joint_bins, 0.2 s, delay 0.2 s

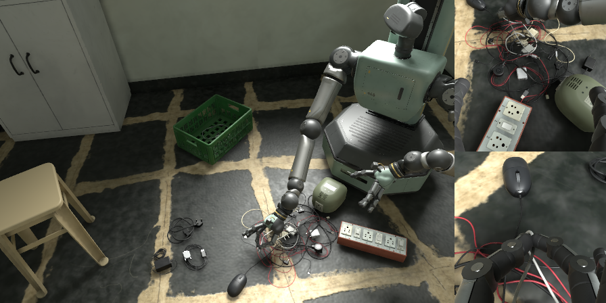R joints 45 2 -51 32 10 -26 131, 834 -132 72, 83 -6 -56, 0 -99 11, 0, tips 0 -6 146, 23 82 144, 0 8 148, -23 78 145. L joints 20 44 -17 134 -72 -28 171, 486 102 307, 50 -58 -64, -77 -64 -1, 126, tips 0 74 145, 23 -102 129, 0 -72 147, -23 -102 129. Torso joints 68. Camera 1421 383 1405, -48 -54 -69, -68 73 -9

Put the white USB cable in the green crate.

125 145 133 141 101 144 125 0 128 128 128 128 128 128 128 128 128 128 128 128 128 128 128 128 128 128 128 200 128 124 128 128 128 128 128 133 128 128 128 128 128
